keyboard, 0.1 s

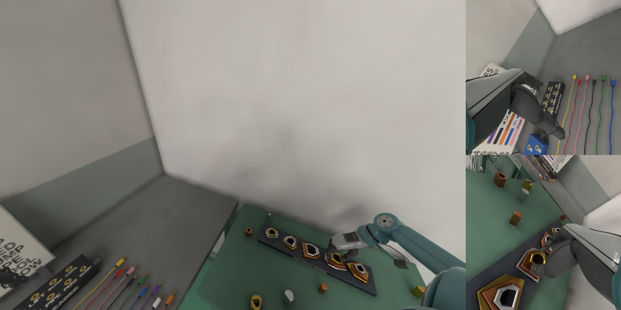R 396 638 321, 0 100 1, -97 -1 22, 20, tips 16 22 124, 16 69 125, 6 45 63. L -471 432 113, 0 100 0, 42 0 -91, 96, tips 15 12 123, 21 -106 124, 4 -106 125. Base. Head -25 30. Camera 689, 0 50 87, 100 0 0

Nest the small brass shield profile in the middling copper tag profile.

R> f1 x15
